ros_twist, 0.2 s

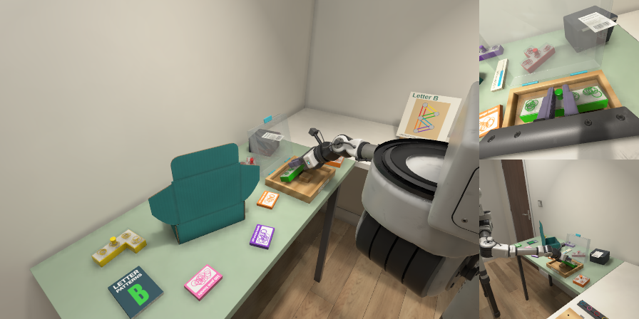R 659 -507 60, 81 -2 -59, -2 -100 2, 15. Base. Camera 255 317 599, 55 -67 -50, -78 -62 -2

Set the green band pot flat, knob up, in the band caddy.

twist: {linear: {x: -0.031, y: -0.001, z: -0.009}, angular: {x: 0.00, y: 0.00, z: 0.00}}
gripper: {position: 0.012}
cmd_vel: {linear: {x: 0.000, y: 0.000}, angular: {z: 0.00}}
